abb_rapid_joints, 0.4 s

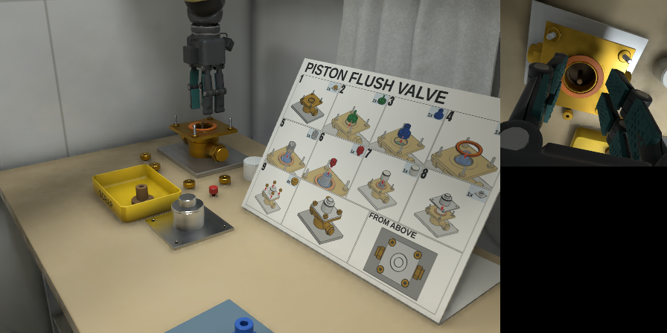R joints 114 -15 38 55 -31 -65 43, 869 231 132, -1 0 -100, 2 -100 -1, 46. Torso joints 598. Camera 333 -757 437, 51 77 -38, 83 -55 0
MoveAbsJ [113.8,-14.6,37.8,55.3,-31.2,-65.3,42.9], vmax, fine, tool0;
g_MoveTo 45.9;
Set_torso [597.8];

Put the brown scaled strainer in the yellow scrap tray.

MoveAbsJ [113.7,-14.8,37.7,55.1,-31.3,-64.8,43.0], vmax, fine, tool0;
g_MoveTo 45.8;
